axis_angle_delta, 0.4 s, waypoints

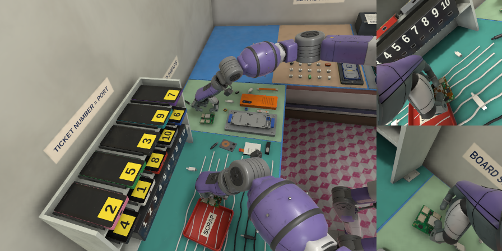R 711 -192 40, 0 0 -100, 100 4 0, 15, tips 17 26 107, 17 68 108, 6 44 74, -10 40 66. L 612 179 59, 0 0 -100, -98 19 0, 7, tips 18 -31 107, 18 -62 108, 6 -45 63, -11 -43 56. Base. Camera 500 504 719, 28 -64 -71, -96 -25 -15

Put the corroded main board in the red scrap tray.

right position: 0.0 0.0 0.0; gripper: 1.5; thumb: 0.0 0.0 0.0; index: 0.0 0.0 0.0; middle: 0.0 0.0 0.0; ring: 0.0 0.0 -0.1
left position: 0.7 6.2 -0.5; rotation: -0.01 0.04 -1.00 1.3; gripper: 0.0; thumb: 0.0 -0.6 -0.3; index: 0.1 0.6 -0.2; middle: 0.0 0.0 0.0; ring: 0.0 0.0 0.0
base: 0.0 0.0 0.0
